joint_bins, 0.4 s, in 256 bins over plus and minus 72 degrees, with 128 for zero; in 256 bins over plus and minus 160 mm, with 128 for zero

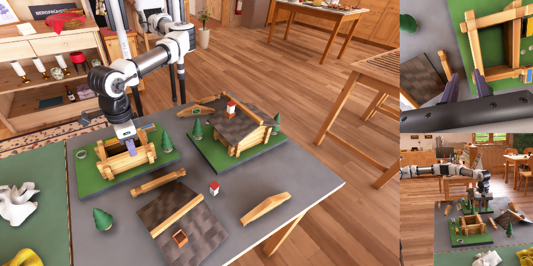R joints -13 92 92 64 88 90 30, 853 -209 933, 0 1 -100, -99 -16 0, 30. Torso joints 665. Base. Camera 1313 -154 1372, -69 26 -67, 35 94 0

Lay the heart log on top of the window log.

133 121 132 103 131 122 149 70 128 128 128 128
